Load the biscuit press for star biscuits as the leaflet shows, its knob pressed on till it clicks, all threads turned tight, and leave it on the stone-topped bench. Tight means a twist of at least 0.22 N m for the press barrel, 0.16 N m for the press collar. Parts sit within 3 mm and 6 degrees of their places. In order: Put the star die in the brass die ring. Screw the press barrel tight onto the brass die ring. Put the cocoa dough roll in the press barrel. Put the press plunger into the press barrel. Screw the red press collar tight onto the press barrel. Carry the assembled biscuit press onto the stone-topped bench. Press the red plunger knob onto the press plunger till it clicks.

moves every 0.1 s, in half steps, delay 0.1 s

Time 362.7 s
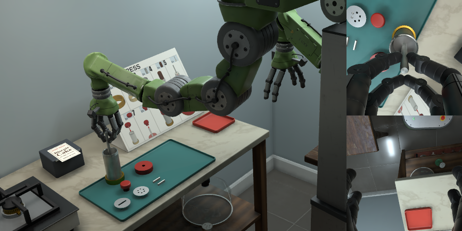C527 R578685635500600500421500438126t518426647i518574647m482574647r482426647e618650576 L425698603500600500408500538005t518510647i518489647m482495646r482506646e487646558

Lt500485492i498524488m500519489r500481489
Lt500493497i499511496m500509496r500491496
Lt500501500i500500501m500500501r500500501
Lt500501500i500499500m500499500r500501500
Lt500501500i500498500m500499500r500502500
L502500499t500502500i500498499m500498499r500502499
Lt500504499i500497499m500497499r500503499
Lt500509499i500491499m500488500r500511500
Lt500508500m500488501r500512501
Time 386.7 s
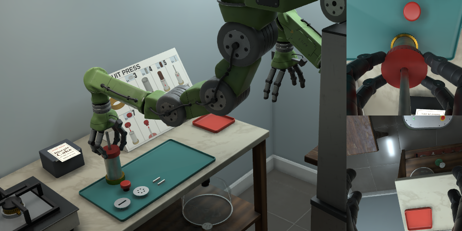C527 R578685635500600500421500438126t518426647i518574647m482574647r482426647e618650576 L424708600500600500427500432047t519532646i518469646m482469646r482531646e487652556

L504522499t499473490
L504528499500504500500i500539484
L501530497499520498500
L501528497497544499500
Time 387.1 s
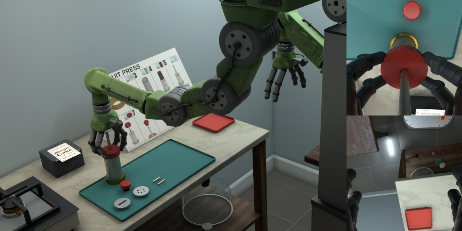C527 R578685635500600500421500438126t518426647i518574647m482574647r482426647e618650576 L424709600499600501427500432046t520531645i518469645m482469646r482530645e487653556

L501528497497572499500
L501528497497592499500
L501528497497604497500
L501528497497606499500
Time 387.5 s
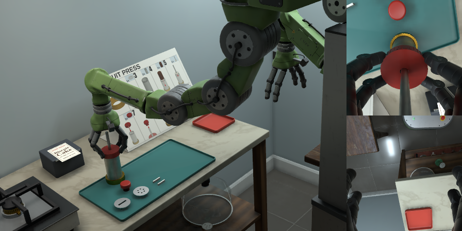C527 R578685635500600500421500438126t518426647i518574647m482574647r482426647e618650576 L424709600499600501404499471046t520531645i518469645m482469645r482530645e487652556

L501528497499606498500
L501528497499604498500
L501528497497606499500e504492499
L501528497497606499500e506490498
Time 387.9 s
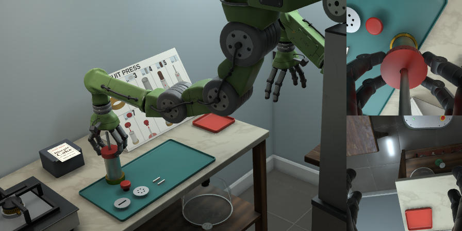C527 R578685635500600500421500438126t518426647i518574647m482574647r482426647e618650576 L424709600500600501409499542046t520531645i518468645m482469645r482530645e487650556

L501528497497606499500
L501526497499606498500
L501526497499606498500
L501528496499606498500
